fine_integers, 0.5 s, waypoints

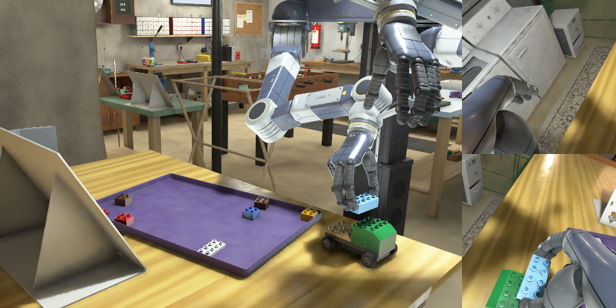R 311 296 1091, -1 34 -94, 100 5 1, 58, tips 15 11 124, 24 84 125, 7 84 125, -10 42 56, -22 42 51. L 406 402 1299, 15 -7 -99, -39 -92 1, 96, tips 15 12 123, 21 -106 124, 4 -106 125, -13 -107 122, -28 -104 102. Base. Camera 1008 854 1426, -54 -80 -27, -83 56 1
31146,29575,109094,-19851,-20873,-3539,5821,1500,1066,12438,2388,8366,12539,665,8409,12478,-1024,4185,5601,-2157,4150,5104,40566,40193,129919,30312,-6160,2451,9600,1504,1199,12309,2109,-10568,12423,399,-10622,12529,-1254,-10686,12156,-2815,-10439,10221,0,0,0

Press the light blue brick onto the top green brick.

30269,30458,107155,-19034,-21523,-3359,4367,1608,3291,12121,2288,7147,12429,640,7386,12288,-1003,4175,5651,-2093,4105,5124,40566,40177,129910,30323,-6163,2462,9600,1504,1199,12309,2109,-10568,12423,399,-10622,12529,-1254,-10686,12156,-2815,-10439,10221,1,11,1
